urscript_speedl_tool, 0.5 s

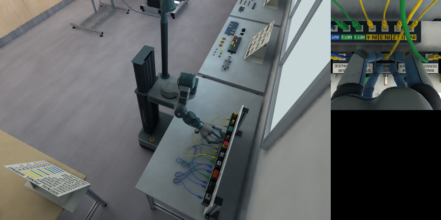R 361 1218 642, 80 45 -39, 59 -63 50, 30, tips 0 -25 157, 24 0 157, 0 24 157, -24 0 157. Base. Camera 1385, -1 81 59, 100 1 0

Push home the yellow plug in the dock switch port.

speedl(in_tool([-0.001, -0.001, 0.002, 0.00, 0.00, 0.00]), a=5)
rq_move(223)
set_thumb([0.000, 0.010, 0.000])
set_index([-0.011, 0.000, 0.000])
set_middle([0.000, -0.009, 0.000])
set_ring([0.010, 0.000, 0.000])
set_base([0.000, 0.000, 0.000])
